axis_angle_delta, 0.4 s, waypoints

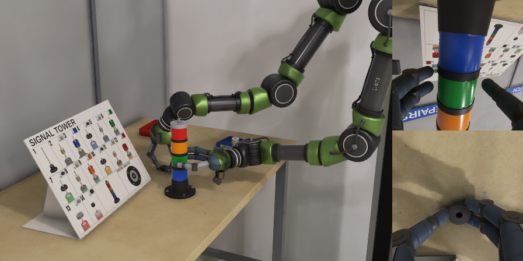R 689 -140 17, 0 0 -100, -92 39 0, 19, tips 0 -19 144, 12 18 146, -12 18 146. L 637 42 112, 99 -14 0, 14 99 0, 65, tips 0 42 145, 12 -41 147, -12 -41 147. Base. Camera 714 1618 744, -7 -94 -32, -100 8 -1

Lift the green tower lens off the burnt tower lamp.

right position: 0.0 0.0 0.0; rotation: -0.38 -0.09 0.92 0.3; gripper: 0.7; thumb: 0.0 -0.1 0.0; index: 0.0 0.1 0.0; middle: 0.0 0.1 0.0
left position: 0.0 0.0 0.1; gripper: 4.1; thumb: 0.0 -1.2 0.0; index: 0.0 1.2 0.0; middle: 0.0 1.2 0.0
base: 0.0 0.0 0.0
